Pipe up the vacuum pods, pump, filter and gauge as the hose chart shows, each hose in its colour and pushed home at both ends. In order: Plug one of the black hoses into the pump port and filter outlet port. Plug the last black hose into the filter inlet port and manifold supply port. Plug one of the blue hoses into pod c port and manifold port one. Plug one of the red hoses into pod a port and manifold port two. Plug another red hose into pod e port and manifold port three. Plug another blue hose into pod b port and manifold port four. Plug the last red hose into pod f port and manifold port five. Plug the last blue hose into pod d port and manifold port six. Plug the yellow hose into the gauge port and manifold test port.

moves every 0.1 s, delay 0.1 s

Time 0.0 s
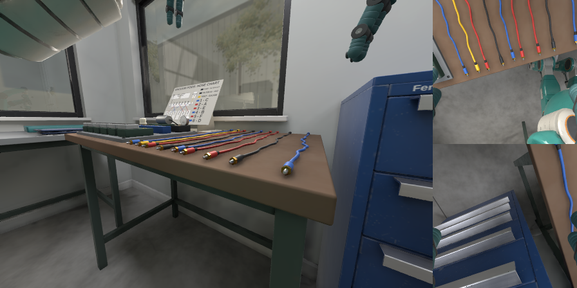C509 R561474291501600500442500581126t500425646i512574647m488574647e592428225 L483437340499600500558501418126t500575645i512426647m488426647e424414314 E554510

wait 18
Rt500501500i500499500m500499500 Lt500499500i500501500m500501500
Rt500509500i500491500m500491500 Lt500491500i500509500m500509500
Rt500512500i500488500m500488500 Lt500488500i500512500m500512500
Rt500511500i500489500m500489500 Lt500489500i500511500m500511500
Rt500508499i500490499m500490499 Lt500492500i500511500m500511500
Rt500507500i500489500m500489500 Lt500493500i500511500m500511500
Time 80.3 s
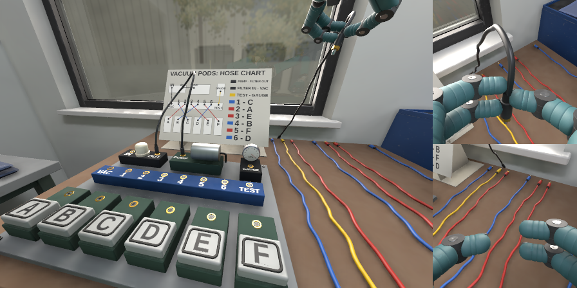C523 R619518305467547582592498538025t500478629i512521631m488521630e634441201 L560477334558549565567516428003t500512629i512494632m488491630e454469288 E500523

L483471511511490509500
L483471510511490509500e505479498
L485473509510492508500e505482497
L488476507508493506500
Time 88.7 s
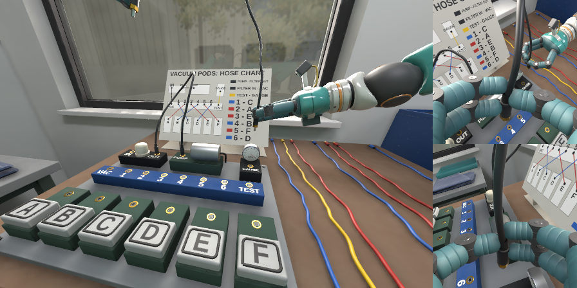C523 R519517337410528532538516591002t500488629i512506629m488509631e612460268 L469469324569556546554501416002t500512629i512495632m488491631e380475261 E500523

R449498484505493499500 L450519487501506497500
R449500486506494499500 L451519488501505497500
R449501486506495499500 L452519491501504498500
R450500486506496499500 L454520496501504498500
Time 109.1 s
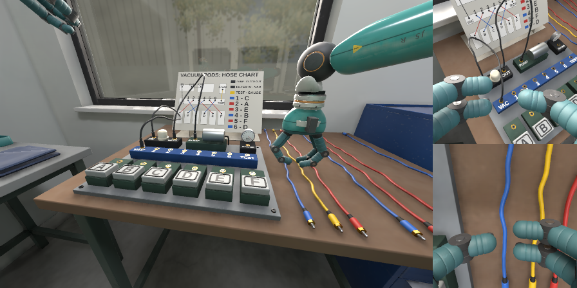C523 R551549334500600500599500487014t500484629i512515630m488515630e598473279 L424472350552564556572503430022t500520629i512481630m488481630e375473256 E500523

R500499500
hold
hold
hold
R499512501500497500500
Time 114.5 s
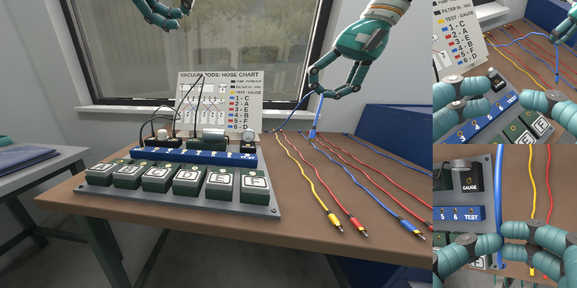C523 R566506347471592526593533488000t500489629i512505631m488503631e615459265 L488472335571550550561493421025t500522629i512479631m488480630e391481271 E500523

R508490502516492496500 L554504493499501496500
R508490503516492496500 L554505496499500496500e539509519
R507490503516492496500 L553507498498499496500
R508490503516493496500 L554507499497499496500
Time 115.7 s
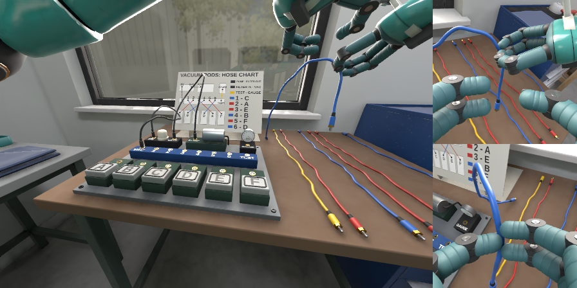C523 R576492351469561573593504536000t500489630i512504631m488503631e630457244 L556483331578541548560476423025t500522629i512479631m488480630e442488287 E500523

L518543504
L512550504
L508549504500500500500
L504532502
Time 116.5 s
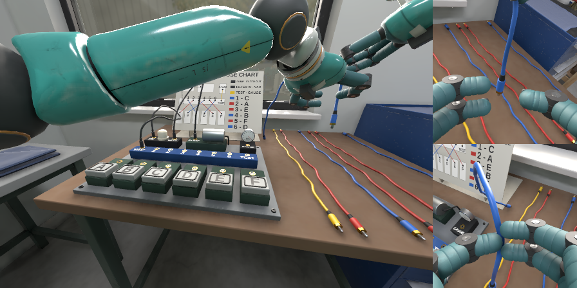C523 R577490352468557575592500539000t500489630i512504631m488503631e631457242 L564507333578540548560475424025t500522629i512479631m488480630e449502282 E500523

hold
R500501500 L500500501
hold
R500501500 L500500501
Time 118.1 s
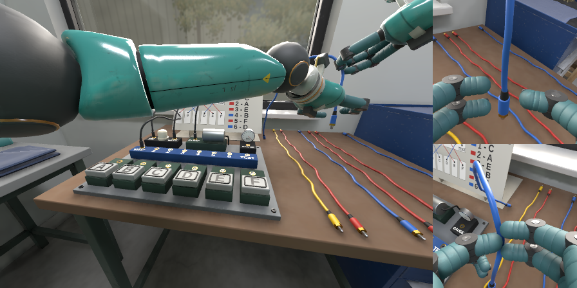C523 R577491352468558575592500539000t500489630i512504631m488503631e631457242 L575516340582536544552485416025t500522629i512479631m488480630e459498281 E500523

hold
hold
hold
hold
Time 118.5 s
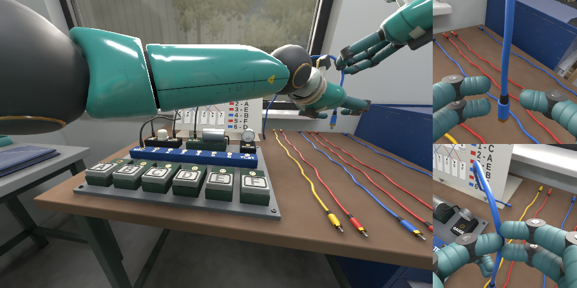C523 R577491352468557575592500539000t500489630i512504631m488503631e631457242 L576516340582536544552485416025t500522629i512479631m488480630e461498281 E500523

L501500500
hold
hold
hold
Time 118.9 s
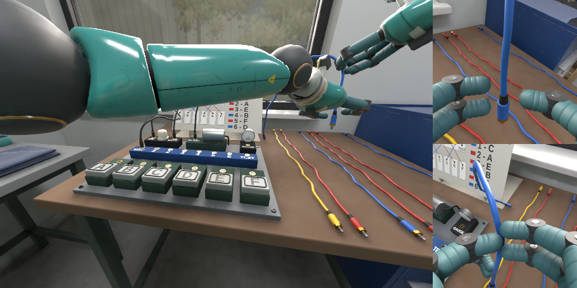C523 R577491352468557575592500539000t500489630i512504631m488503631e631457242 L576516340582536544552485416025t500522629i512479631m488480630e461498281 E500523

L500501500
L501502500501501500500t500495500i500504500m500504500
Li500505500m500505500
L500500500t500495500i500505500
Rm500493497 Lt500497500i500505500m500505500
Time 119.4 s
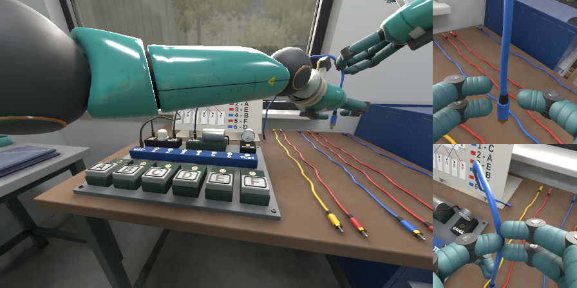C523 R577491352468558575592500539000t500489630i512504631m488503631e631457242 L577517340582536544551486415019t500518629i512482631m488482630e461498281 E500523

Lt500498500i500505500m500505500
Lt500497500i500505500m500505500
Lt500497500i500505500m500505500
Lt500496500i500505500m500505500
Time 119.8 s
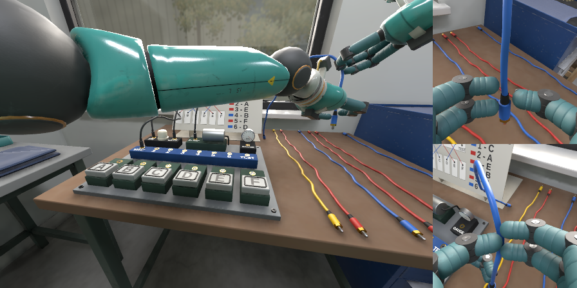C523 R577491352468558575592500539000t500489630i512504631m488503631e631457242 L577517340582536544551486415010t500515629i512488631m488488630e461498281 E500523

Lt500496500i500505500m500505500
Lt500501500i500505500m500500499
Li500506499m500499499
Li500506499
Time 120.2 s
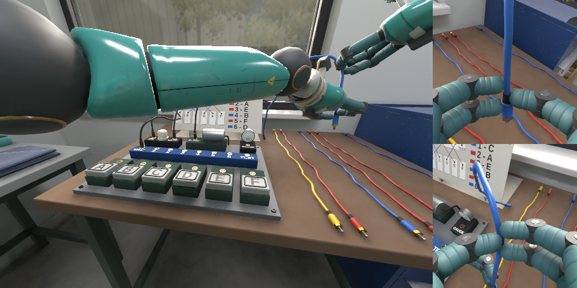C523 R577491352468558575592500539000t500489630i512504631m488503631e631457242 L577517340582536544551486415005t500513631i512491632m488491631e461498281 E500523

Li500506499
Lt500498499i500501499
Lt500495498i500502498m500502500
Lt500494497i500503497m500503499
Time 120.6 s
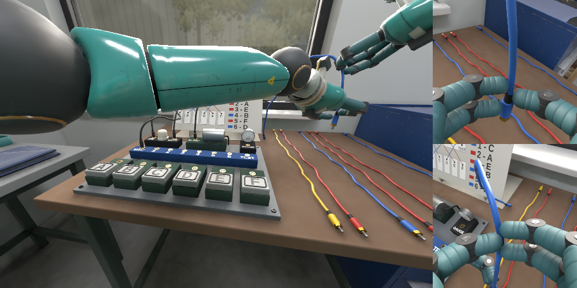C523 R577491352468558575592500539000t500489630i512504631m488503631e631457242 L577517340582536544551486415006t500516630i512495632m488490630e461498281 E500523

hold
hold
hold
hold
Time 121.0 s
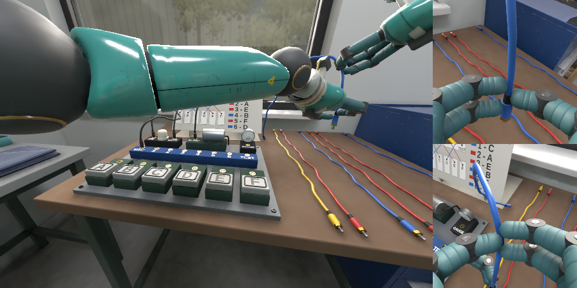C523 R577491352468558575592500539000t500489630i512504631m488503631e631457242 L577517340582536544551486415004t500514630i512494631m488491630e461498281 E500523

Lt500495498i500504498
Rt500504497i500498498m500498498 Lt500492495i500507496m500505497
Rt500497499i500507499m500508499 Lt500488493i500510494m500508495
Rt500491500i500515500m500516499
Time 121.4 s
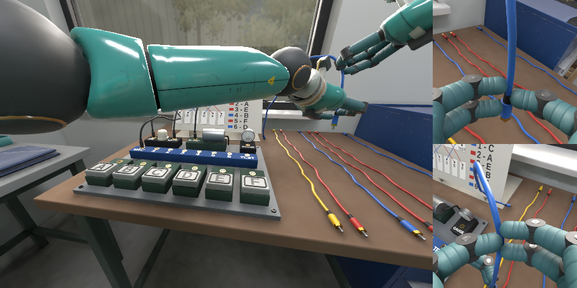C523 R577491352468558575592500539000t500489630i512504631m488503631e631457242 L577517340582536544551486415003t500513630i512494631m488491630e461498281 E500523

Rt500489501i500516500m500516500 Lm500508496
Rt500492500m500512500
Ri500505500
Rm500502500
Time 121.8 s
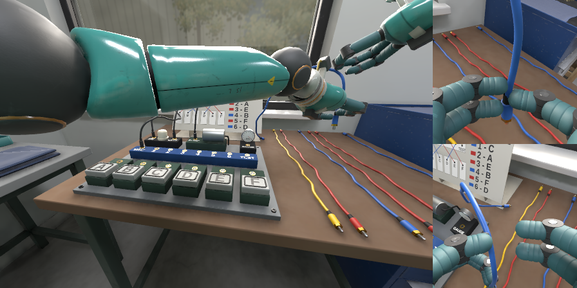C523 R577491352468557575592500539023t500479630i512519631m488519631e631457242 L577517340582536544551486415002t500512629i512495631m488491630e461498281 E500523

Li500510494
hold
hold
hold
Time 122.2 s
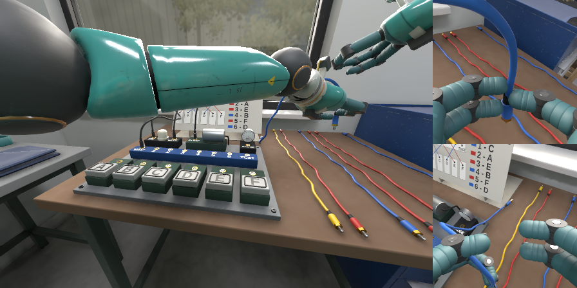C523 R577491352468557575592500539025t500478629i512520631m488521630e631457242 L577517340582535544551486415002t500512629i512495631m488491630e461498281 E500523

R501500499
R506496489500500499500
R512491475501501497500
R515493467502501494500
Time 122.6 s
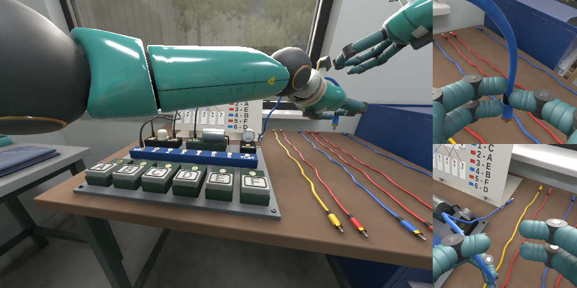C523 R578490350468558575592499539025t500478629i512520631m488521630e632456240 L577517340582536544551486415002t500512629i512494631m488491630e461498281 E500523

R516502467503500492500 L500498499500499501500
R517515471504501490500 L494486497498498505500
R518524472505501488500 L487469493497497509500
R519527473504500490500 L482458491497496511500
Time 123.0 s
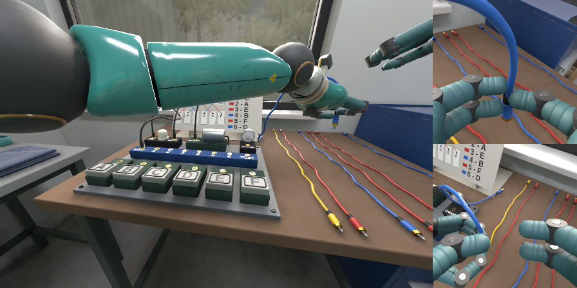C523 R585491336476557579592487537025t500478629i512520631m488521630e635451226 L576515340581538545553486416002t500512629i512494631m488491630e461496282 E500523

R521528474504499494500 L482458490496496512500
R526530475503498500500 L483457490495497512500
R529529476501497505500 L484458490495498511500
R529526479500497508500 L487463490496499508500e500471504
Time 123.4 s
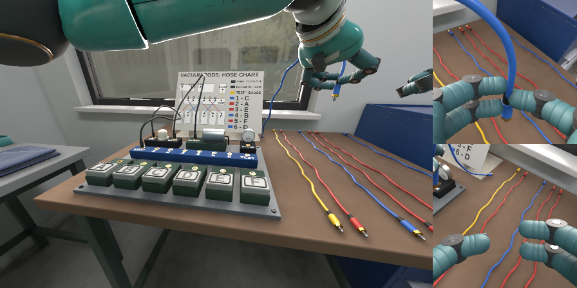C523 R594503325480554582590477537025t500478629i512520631m488521630e636447214 L568497336570553547559492420002t500512629i512494631m488491630e457482286 E500523

R526523482500496510500 L490468490496501506500
R526521484500496511500 L492471491495502505500t500489494
R529522483500496512500 L493467489495503504500
R530524481500495513500 L495464487494505503500m500509495
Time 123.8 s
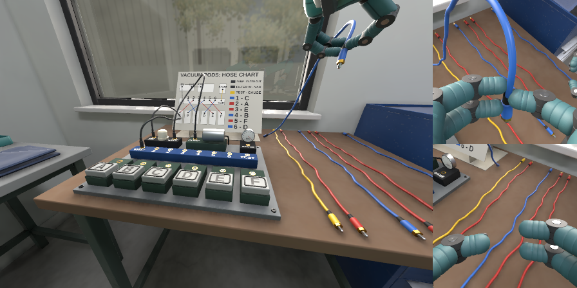C523 R606513317468551580590489542025t500478629i512520631m488521631e635444208 L563483332564563543560493420002t500512629i512494632m488491630e456470288 E500523

R520516487500497509500 L495462486494506502500i500511493
L496463486494507502500
R500500500 L496466488494506502500
L497470490495505501500
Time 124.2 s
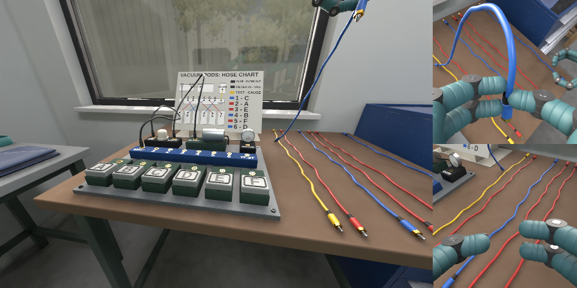C523 R614520311459546578589501546025t500478629i512520631m488521631e636445209 L560467326565569532554488417002t500511629i512494632m488491630e457459287 E500523

L498474493497503500500
L499478496498502500500
L499481498
L500483499
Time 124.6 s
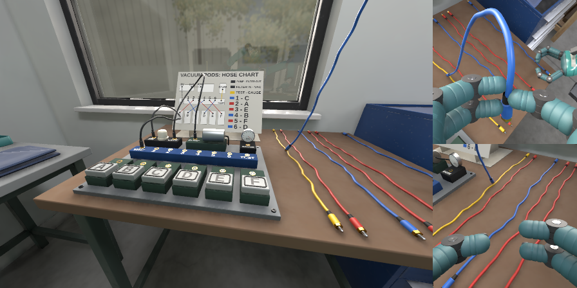C523 R614520311459547578589500546025t500478629i512520631m488521631e636445209 L559456323565572525550484415002t500511629i512494632m488491630e460452285 E500523

L500484500
L500485500
L500491500
hold
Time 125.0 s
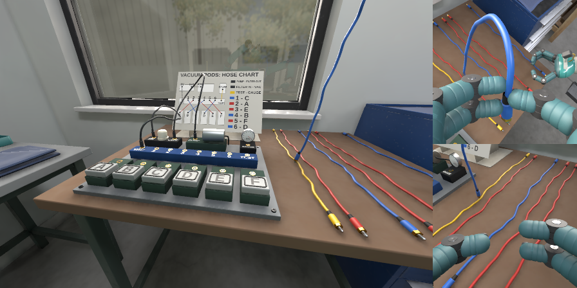C523 R614520311459546578589500546025t500478629i512520631m488521631e636445208 L559449322565572524549484415002t500511629i512494632m488491630e462446283 E500523

hold
hold
L500499500
hold
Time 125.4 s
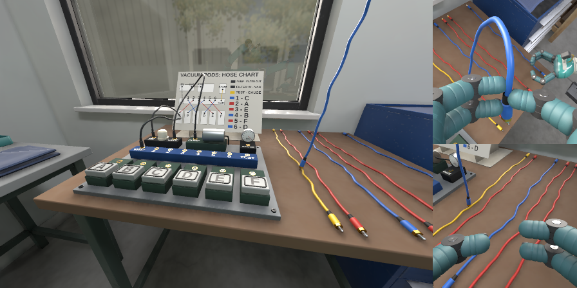C523 R614520311459547578589500546025t500478629i512520631m488521631e636445208 L559448322565572524549484415002t500511629i512494632m488491630e462446283 E500523

R499499500
hold
hold
hold
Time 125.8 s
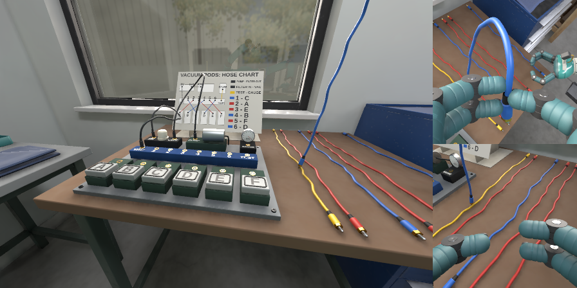C523 R614520311459546578589500546025t500478629i512520631m488521631e636445208 L559448322565572524549484415002t500511629i512494632m488491630e462446283 E500523

hold
hold
hold
hold
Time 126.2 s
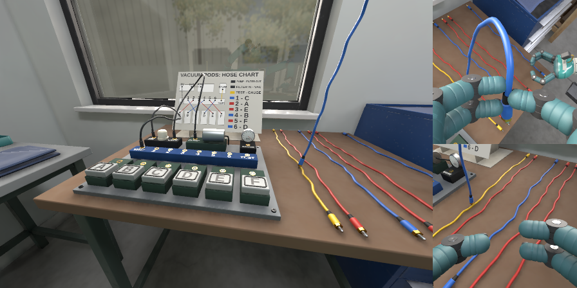C523 R614520311459546578589500546025t500478629i512520631m488521631e636445208 L559448322565572524549484415002t500511629i512494632m488491630e462446283 E500523

hold
R485514509502496503500
R471528519505492507500
R464535523506491509500
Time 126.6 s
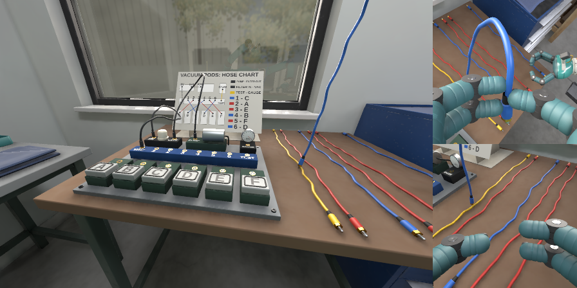C523 R612521313456545578588501548025t500478629i512520631m488521631e637447211 L559448322565572524549484415002t500511629i512494632m488491630e462446283 E500523

R465534523507491508500
R465532522507491508500e500550530
R465531522506492508500
R466528523505494507500
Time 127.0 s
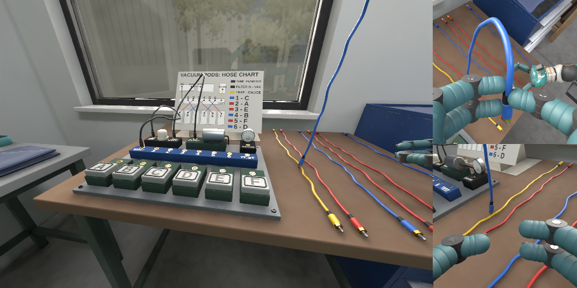C523 R596536323440531574579507561025t500478629i512520631m488521631e638467225 L559448322565572524550484415002t500511629i512494632m488491630e462446283 E500523

R467525525504495505500
R469520526503496504500
R471515525502497503500 L500500500
R482508515
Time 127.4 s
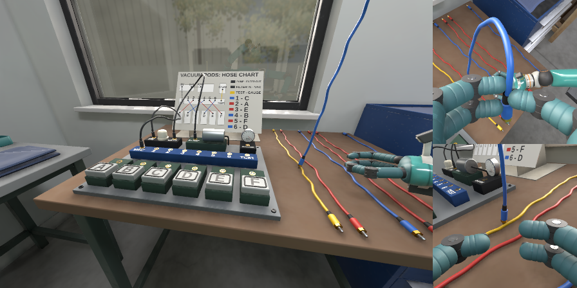C523 R582546333432521570573509568025t500478629i512520631m488521631e633486237 L559448322565572524550484415002t500511629i512494632m488491630e462446283 E500523

hold
R501500500
hold
hold
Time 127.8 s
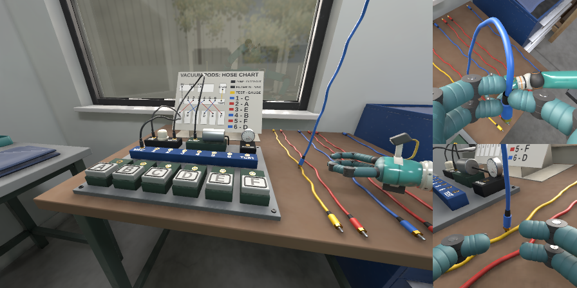C523 R577548337431519570572510569025t500478629i512520631m488521631e631489241 L559448322565572524549484415002t500511629i512494632m488491630e462446283 E500523

hold
R492501510499499501500
R485503519498499502500
R483503521498499503500
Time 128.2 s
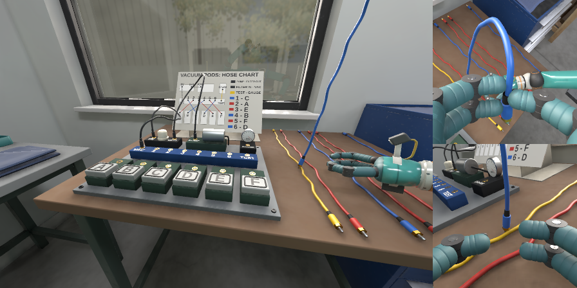C523 R576549339431519569572510569025t500478629i512520631m488521631e630490243 L559448322565572524549484415002t500511629i512494632m488491630e462446283 E500523

R485504518498499502500
R487503515498499501500
R488502512
R489502511
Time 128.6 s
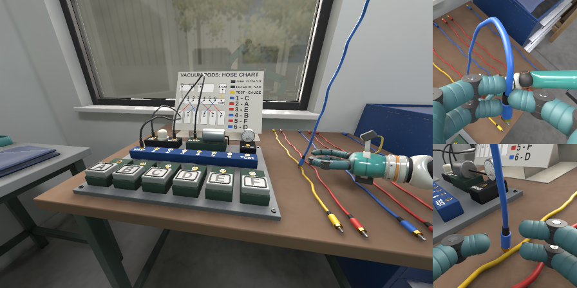C523 R569550347429519567570515570025t500478629i512520631m488521631e624493250 L559448322565572524550484415002t500511629i512494632m488491630e462446283 E500523

R491503509
R494502505
hold
hold
